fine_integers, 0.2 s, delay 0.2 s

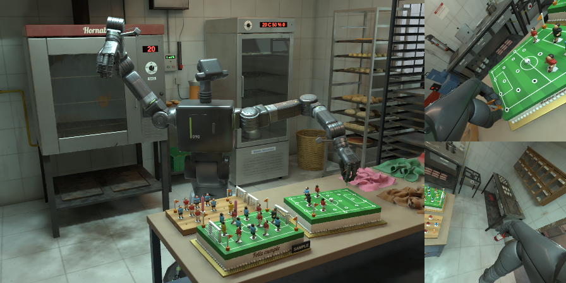R 375 -332 592, 0 0 -100, 100 0 0, 96, tips 15 -12 123, 21 106 124, 4 106 125, -13 107 122, -28 104 102. L 276 664 123, -3 6 -100, -89 -45 0, 6, tips 15 -35 124, 24 -55 125, 6 -56 125, -10 -42 56, -22 -42 51. Base. Camera 1995 283 756, -96 -12 -26, -12 99 -1
37452,-33247,59157,22215,22178,-39,9600,1493,-1202,12307,2112,10564,12425,394,10632,12533,-1255,10667,12163,-2815,10435,10223,27613,66389,12276,-26473,16274,860,577,1538,-3470,12400,2402,-5503,12550,606,-5592,12535,-1010,-4199,5605,-2208,-4206,5064,0,0,0

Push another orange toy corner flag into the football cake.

37460,-33294,59140,22226,22184,-45,9600,1492,-1200,12307,2112,10562,12425,393,10631,12533,-1256,10666,12164,-2816,10434,10224,27590,66720,11775,-26568,16068,897,0,1629,-4255,12187,2297,-5068,12367,648,-5196,12344,-1058,-4147,5671,-2172,-4208,5049,2,-1,2
